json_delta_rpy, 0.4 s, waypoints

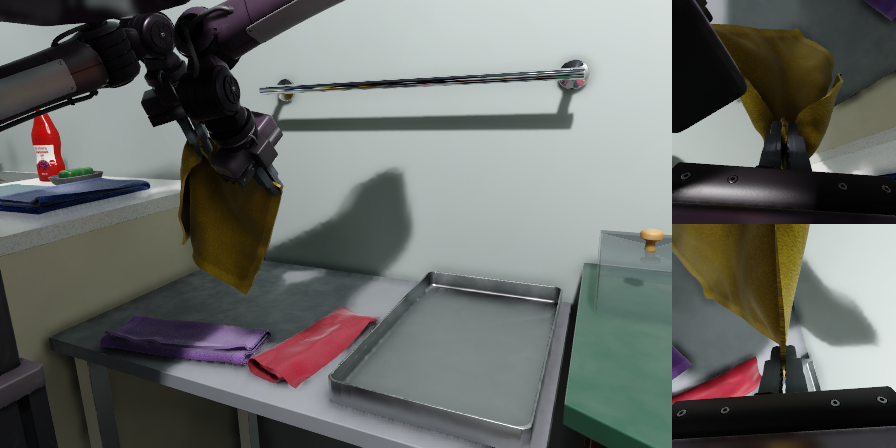R 441 39 963, 68 0 -74, 72 -24 66, 3. L 446 187 1027, 48 1 -88, -48 84 -25, 5. Base. Camera -257 -432 1104, 86 44 -25, 44 -90 -4

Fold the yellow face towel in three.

{"right": {"position": {"x": -6.5, "y": -10.6, "z": 37.5}, "rotation": {"roll": -11.3, "pitch": 1.3, "yaw": 5.7}, "grip": 0.04}, "left": {"position": {"x": -8.1, "y": -1.4, "z": 1.9}, "rotation": {"roll": 3.8, "pitch": -1.6, "yaw": -6.9}, "grip": 0.04}, "base": {"forward": 0.1, "left": 0.0, "turn_left": 0.0}}
